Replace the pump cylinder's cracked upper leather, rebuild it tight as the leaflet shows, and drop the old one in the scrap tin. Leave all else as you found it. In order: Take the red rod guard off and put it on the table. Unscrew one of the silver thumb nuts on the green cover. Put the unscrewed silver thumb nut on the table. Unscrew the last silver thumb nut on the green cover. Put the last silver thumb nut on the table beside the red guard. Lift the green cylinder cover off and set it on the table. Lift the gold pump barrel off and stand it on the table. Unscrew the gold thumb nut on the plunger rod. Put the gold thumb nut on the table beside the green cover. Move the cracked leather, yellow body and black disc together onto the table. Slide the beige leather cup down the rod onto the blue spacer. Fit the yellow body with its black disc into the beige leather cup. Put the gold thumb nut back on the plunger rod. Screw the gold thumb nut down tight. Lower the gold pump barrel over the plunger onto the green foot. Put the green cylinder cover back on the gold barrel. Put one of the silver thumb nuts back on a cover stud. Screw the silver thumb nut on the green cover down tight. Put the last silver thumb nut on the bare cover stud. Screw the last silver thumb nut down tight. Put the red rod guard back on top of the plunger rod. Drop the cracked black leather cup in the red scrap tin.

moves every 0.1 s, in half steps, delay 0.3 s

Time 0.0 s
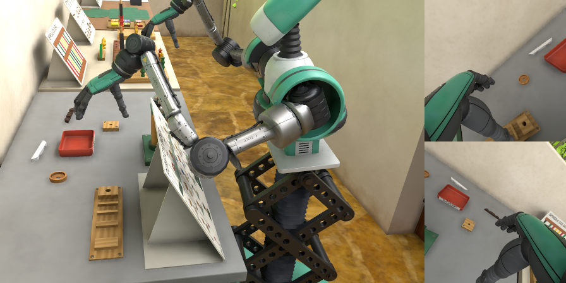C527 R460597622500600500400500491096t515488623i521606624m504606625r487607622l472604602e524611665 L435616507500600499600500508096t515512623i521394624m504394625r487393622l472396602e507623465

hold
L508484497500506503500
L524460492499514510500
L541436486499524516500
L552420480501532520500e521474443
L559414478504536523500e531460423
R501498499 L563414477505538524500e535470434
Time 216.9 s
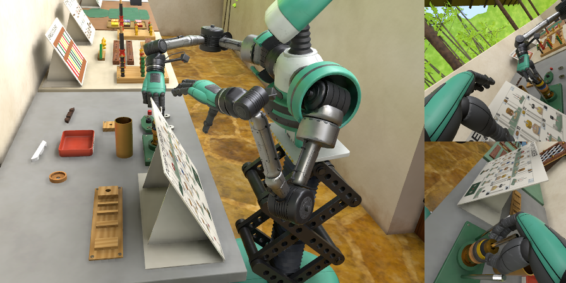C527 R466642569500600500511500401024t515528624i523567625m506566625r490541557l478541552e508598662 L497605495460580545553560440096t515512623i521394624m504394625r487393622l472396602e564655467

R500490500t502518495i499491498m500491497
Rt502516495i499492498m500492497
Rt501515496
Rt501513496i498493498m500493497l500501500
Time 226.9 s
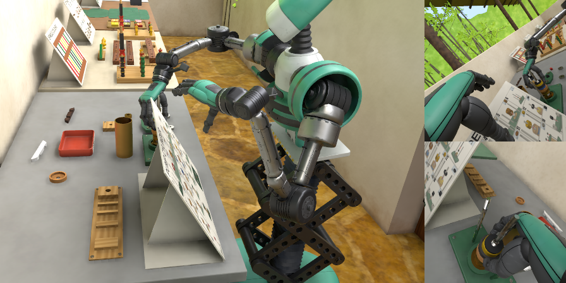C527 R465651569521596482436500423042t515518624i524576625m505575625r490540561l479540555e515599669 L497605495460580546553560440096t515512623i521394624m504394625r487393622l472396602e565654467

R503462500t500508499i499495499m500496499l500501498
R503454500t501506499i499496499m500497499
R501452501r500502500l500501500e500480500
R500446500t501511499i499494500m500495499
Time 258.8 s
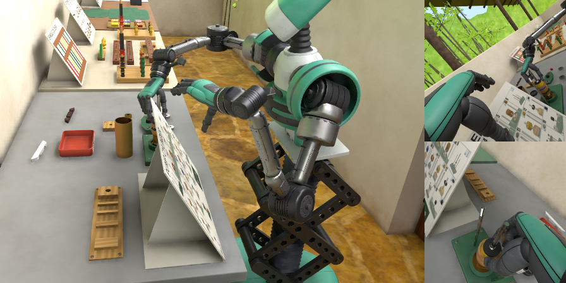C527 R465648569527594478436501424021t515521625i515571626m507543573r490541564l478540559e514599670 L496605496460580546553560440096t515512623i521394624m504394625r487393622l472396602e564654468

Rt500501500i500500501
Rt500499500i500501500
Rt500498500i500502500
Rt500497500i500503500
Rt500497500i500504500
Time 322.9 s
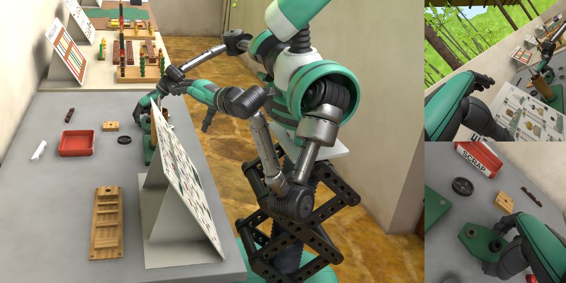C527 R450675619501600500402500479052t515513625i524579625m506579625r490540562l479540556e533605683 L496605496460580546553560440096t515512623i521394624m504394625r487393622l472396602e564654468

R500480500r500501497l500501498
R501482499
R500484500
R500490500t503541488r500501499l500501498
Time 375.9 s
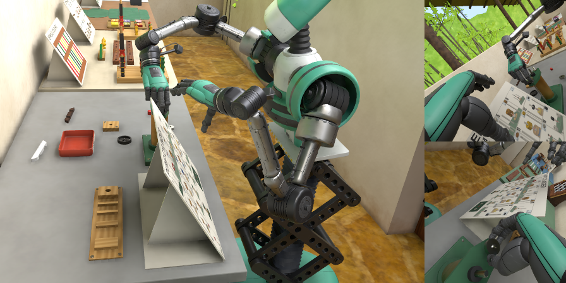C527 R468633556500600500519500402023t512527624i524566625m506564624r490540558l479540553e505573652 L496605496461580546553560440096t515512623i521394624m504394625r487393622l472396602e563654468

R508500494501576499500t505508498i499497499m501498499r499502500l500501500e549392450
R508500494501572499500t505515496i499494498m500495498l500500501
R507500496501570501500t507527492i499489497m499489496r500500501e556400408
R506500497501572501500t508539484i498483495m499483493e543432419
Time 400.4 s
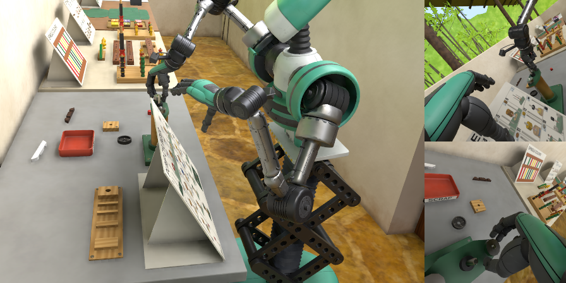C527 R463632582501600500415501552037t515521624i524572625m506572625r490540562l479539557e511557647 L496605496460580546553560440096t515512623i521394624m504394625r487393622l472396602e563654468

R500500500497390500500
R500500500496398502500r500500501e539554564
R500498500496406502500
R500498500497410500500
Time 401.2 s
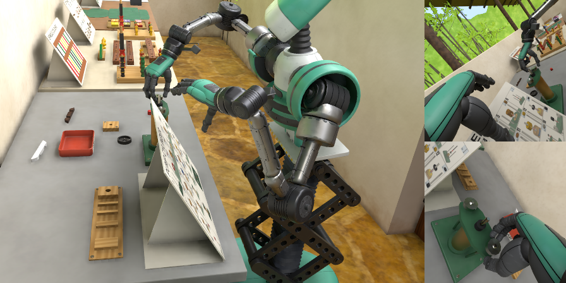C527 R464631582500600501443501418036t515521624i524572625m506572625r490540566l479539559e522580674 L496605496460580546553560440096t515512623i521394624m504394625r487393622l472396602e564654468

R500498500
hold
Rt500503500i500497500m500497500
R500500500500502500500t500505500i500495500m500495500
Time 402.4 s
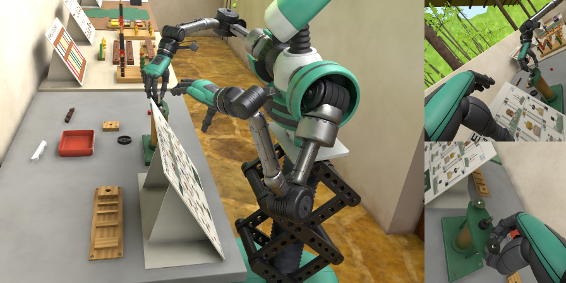C527 R464632582501600499436500423023t515529624i524567625m505567625r490540563l479539558e522583675 L496605496460580546553560440096t515512623i521394624m504394625r487393622l472396602e563654468

R497500500503604500500t503527490i498485496m501486495r500500497l500500498
R499500501501610499500t502522492i498488496m500489496r500500497l500500498e448452424
R499502501500612500500t501517495i498491498m500492497l500500498
R499502501501612499500t500512496i499494498m500494498r500501498l500501498e449460403
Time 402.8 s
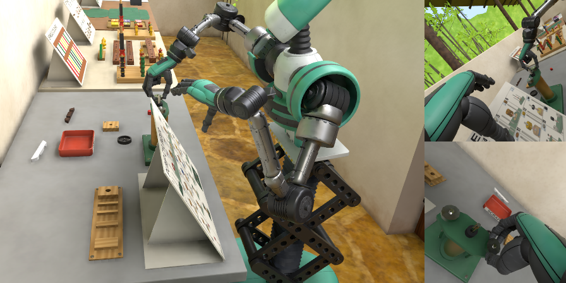C527 R464632582501600500401501486023t515528624i524566625m506566625r490540560l479540554e516575667 L496605496460580546553560440096t515512623i521394624m504394625r487393622l472396602e563655468

R499502501503610497500t500510498i499496499m500496499
R500502503503610497500t500509498m500497499l500501499e462482406
R502502504501610496500t501515497i499495499m500495499r499501499l500501499e477474410
R502502504501610496500t503523493i499492498m500492497e490466411
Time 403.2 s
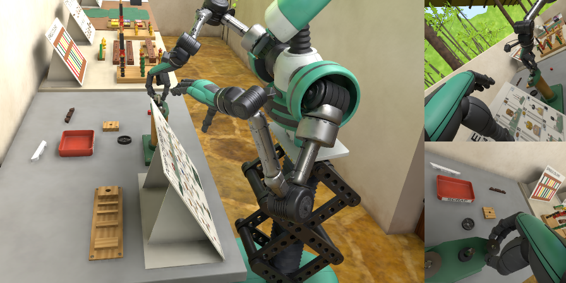C527 R463632582500600499423500564025t515526624i524565625m506566625r490541557l479540552e505567648 L496605496460580546553560440096t515512623i521394624m504394625r487393622l472396602e563654468

R503502503501612499500t503526492i498490498m500491497r500502499e496472422
R502502504501604499500t503524492i498492498m500492497e494488437
R502502504500586497500t502522494m500493498e497492453
R504504504500574497500t502519495i499493498m500494498e514470444
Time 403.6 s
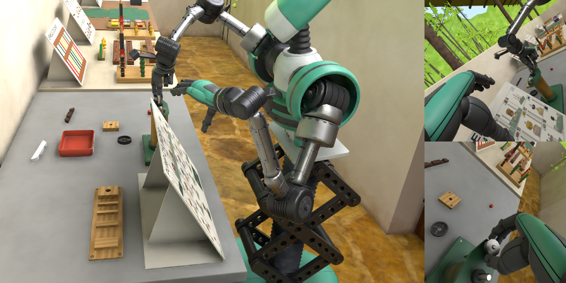C527 R463632582500600500496500600024t515526624i524565625m506565625r490542557l478541551e502561629 L496605496460580546553560440096t515512623i521394624m504394625r487393622l472396602e563654468

R506504503500564497500t503518495i499494498m500495498e532448425
R503502503499540499500t502515496i499497499m500497499l500501500e527462445
Rt502513497m500499500
Rt502512497i499497499
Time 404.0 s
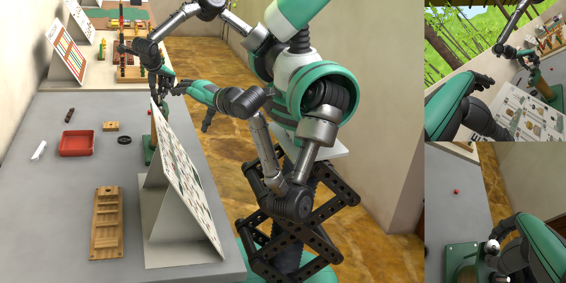C527 R463632582500600501551499586024t515525625i524564625m507565625r490543556l478541551e505555616 L496605496461580546553560440096t515512623i521394624m504394625r487393622l472396602e563654468

Rt502517496i499495499m499496499
Rt502513497i500497499m500497499
R503502503499496499500t501505499i500499500m500499500
R503502503499486499500t500499500i500501500m501501500e496504513
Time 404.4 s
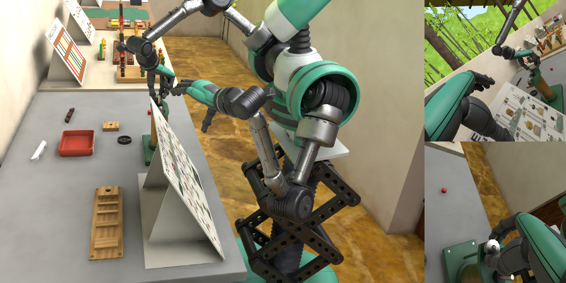C527 R463631583500600500556500583025t515525624i523565625m506565625r490543556l478542551e507553613 L496605496461580546553560440096t515512623i521394624m504394625r487393622l472396602e563654468

R503504503497450500500t500499500i500502500m500502500e493508534
R500504503497410500500t500499500i500503500m500503500
R500502500497392500500t499499500i500503500m500503500
R503498497497388500500t499498499i500504500m500504500e517484557
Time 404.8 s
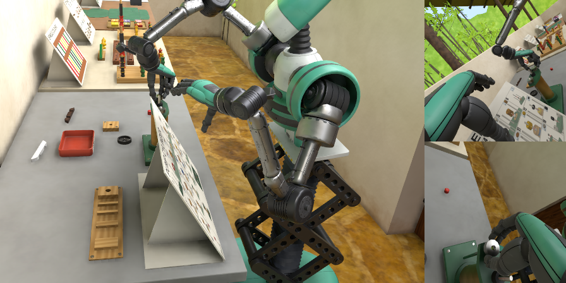C527 R464632583500600500542500591029t516522625i524566625m507566625r490543556l478542551e506554617 L496605496460580546553560440096t515512623i521394624m504394625r487393622l472396602e563654468

R503498497497386500500e508506585
R500500497497386503500m500503500e506522602
R499500499497386503500t500501500i500501500r500498504l500500503e511534609
R500500497497388500500i500501500r500499504l501498505
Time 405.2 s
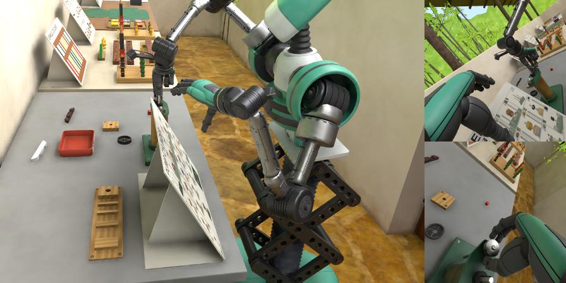C527 R464632583501600500463500593035t515520624i524570625m506570625r490543556l478542551e509552629 L496605496460580546553561440096t515512623i521394624m504394625r487393622l472396602e563654468

R503500497497388500500r500498507l501497506e528554617
R501498499497386503500i500501500
R501500501497386503500r500499505l500500502
R503500500499388501500r500500502l500500502
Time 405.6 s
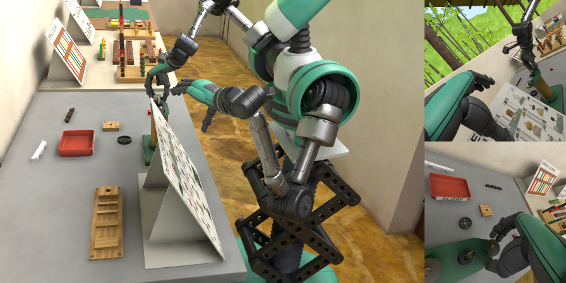C527 R463632582501600500406501535036t515521624i524571625m507572625r490541561l479540556e512560653 L496605496460580546553561440096t515512623i521394624m504394625r487393622l472396602e563654468

R501498499497396500500r500500502e539550561
R499498499496406502500
R499498499496410502500
R500498500496410502500e499552518
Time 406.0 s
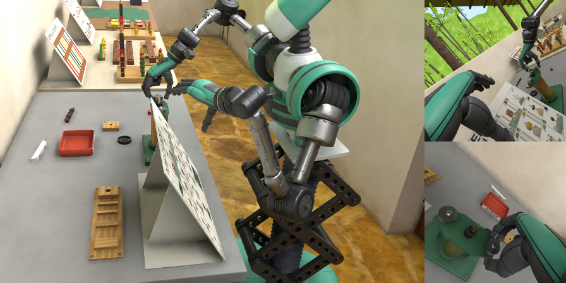C527 R464632582501600501410502456036t515521624i524572625m507572625r491540565l479539559e521573670 L496605496460580546553560440096t515512623i521394624m504394625r487393622l472396602e563654468

R500496500496414502500e485552505
R499498501496446502500
hold
hold
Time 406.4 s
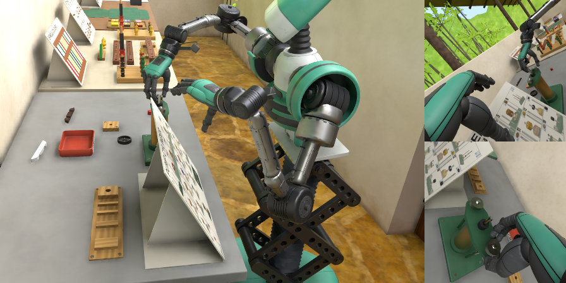C527 R464632582500600501456501410036t515521624i524572625m507572625r491540566l479539559e521582674 L496605496460580546553560440096t515512623i521394624m504394625r487393622l472396602e563654468

R501498499499500499500
hold
hold
hold
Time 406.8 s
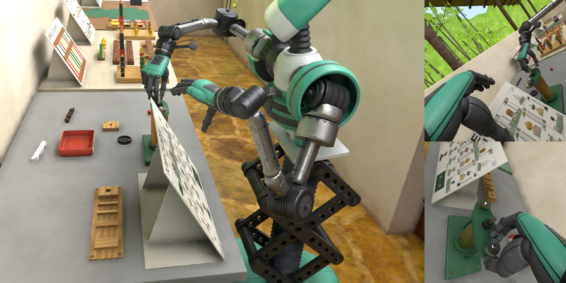C527 R464632582500600499464499407036t515521624i524572625m507572625r491540566l479539559e520583674 L496605496460580546553560440096t515512623i521394624m504394625r487393622l472396602e563654468

hold
R501498501500502500500t500505500i500496500m500495500
R501498501500506500500
R500500500500508500500i500496500m500495500
R500500500500512500500t500504500i500496500m499500500
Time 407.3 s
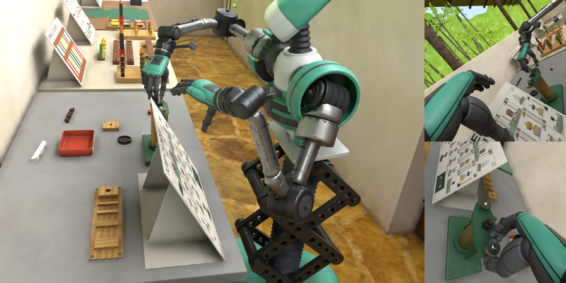C527 R464632582500600499463499407036t515521624i524572625m507572625r491540566l479539559e520583674 L496605496460580546553560440096t515512623i521394624m504394625r487393622l472396602e563654468

R500500500501542499500t501507498m500496498r500500499
R500502500501574499500t502525492i498489497m499487495r500500497l500500498
R500500500503590500500t505539482i497481493m499479491
R500500500501596501500t506540480i497480492m499479490r500500497l501500497
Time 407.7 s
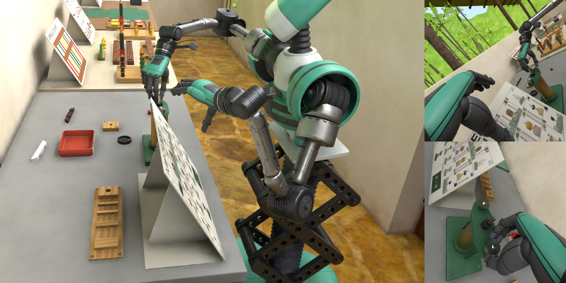C527 R464632582501600499454500411027t515526624i524567625m506569626r491540566l479539559e521583674 L496605496460580546553560440096t515512623i521394624m504394625r487393622l472396602e563654468

R500500500500600500500t506539481i497479492m500479491r500500497e473460464
R497500500501604499500t505537483i497480493m500480492l501501498
R497500500501608499500t504533486i497483494m500482493r499500497l500500498
R499500501501612499500t503528490i498486496m499486495l500500498e445456410
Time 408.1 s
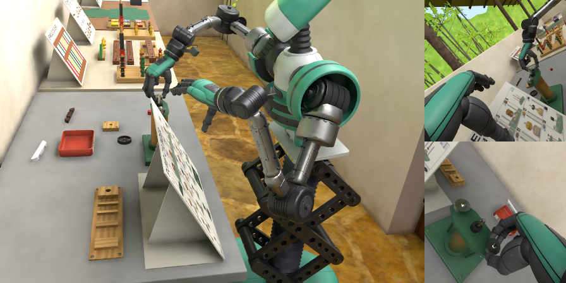C527 R464632582500600500409500459022t515529623i524566625m505566624r491540563l479539557e519577671 L496605496460580546553560440096t515512623i521394624m504394625r487393622l472396602e564654468

R499502501501612499500t502521493i498490497m499490496r500500497l500500498
R497502503503612497500t501515496i498493499m499493498r500501497l500501498e454472402
R499502504503612497500t501511497i498496499m500496499l500501498e463480405
R500502503503612497500t501509498i499497499m500497499l500501498e476474406
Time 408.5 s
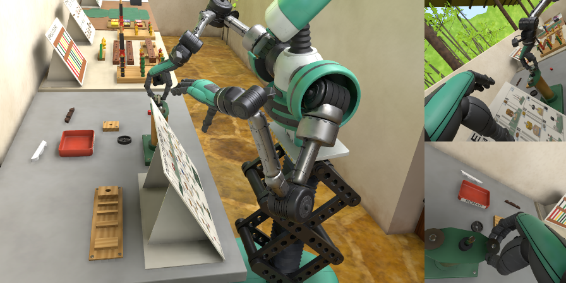C527 R464632582500600499407500538023t515528624i524566625m506566625r490540560l479540554e508568653 L496605496460580546553560440096t515512623i521394624m504394625r487393622l472396602e564654468

R502502504501610496500t501508498i500498499m500498499r500501499e487470414
R502502504501610496500t502513497i499497499m500497499r500502499l500501499e495474421
R503502503500604497500t503521494i499494498m500493498e495486435
R503502503500588497500t504531489i498489497m500489496e498490452
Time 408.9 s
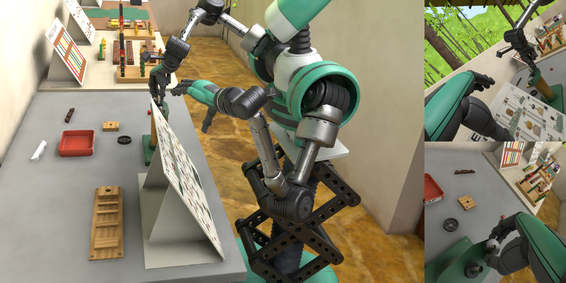C527 R463632582499600500465500594025t514526624i524566625m506565625r490541557l478541551e502563634 L496605496460580546553560440096t515512623i521394624m504394625r487393622l472396602e563654468

R503504503500574494500t504533487i498487496m500488495e515468443
R503504503498564496500t504532488e531448423
R503502503499540499500t504530489i498489497m500490496e527462445
R503502503500516500500t504528490i499490497
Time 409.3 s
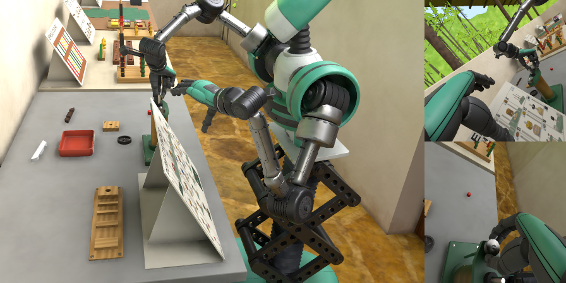C527 R463632582500600500534500594023t514526624i523565624m506564625r490542556l478542551e503558620 L496605496460580546553560440096t515512623i521394624m504394625r487393622l472396602e563654468

R503502503499504499500t503524493i499492498m499492498
Rt503519494i499494498m499495498
Rt502513497i499497499m500497499
R503502503499496499500t501505499i500499500m501499499
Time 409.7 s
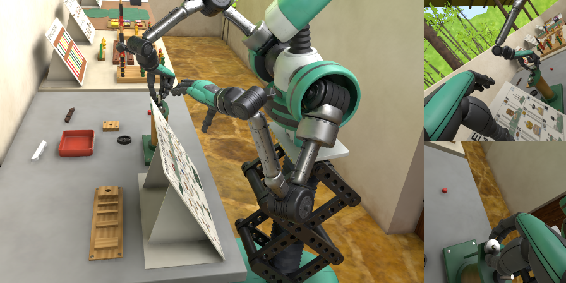C527 R463632582500600501556500583023t514526624i524565625m507564625r490542556l478542551e507553613 L496605496460580546553560440096t515512623i521394624m504394625r487393622l472396602e563654468

R503502503499486499500t501500500i500501500m501500500e496504513
R503502503497450500500t500499500m500501500e493508537
R500502503497412500500i500502500m500502500
R500502500497392500500t499500499i500503500m500503500
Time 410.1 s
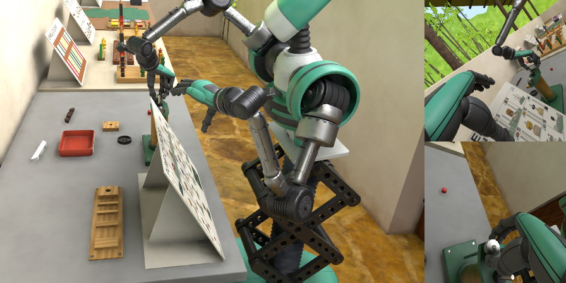C527 R463632583500600501554500584026t514524624i524565625m506565625r490542556l478542551e506553614 L496605496460580546553560440096t515512623i521394624m504394625r487393622l472396602e563654468

R503500497499388499500t499498499i500505500m500506500r500499501l500499501e519482556
R504500496499386499500r500497503e508506582
R503500497497386500500t499499500r500498506l501498505e507522600
R499500499497388500500t500501500i500502500l501499503e511534609
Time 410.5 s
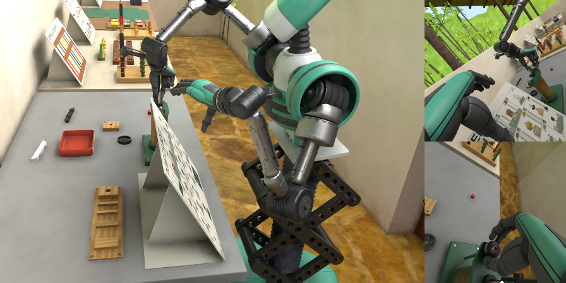C527 R463632583500600500493500600031t515521624i524568625m507568625r490542556l478542551e509551624 L496605496461580546553560440096t515512623i521394624m504394625r487393622l472396602e563654468

R499498499499388501500i500501501r500500503l500499503
R501500499499388501500r500500502l500499504e526556618
R504500498497388500500r500500502
R503500500497388500500r500500502l501500503
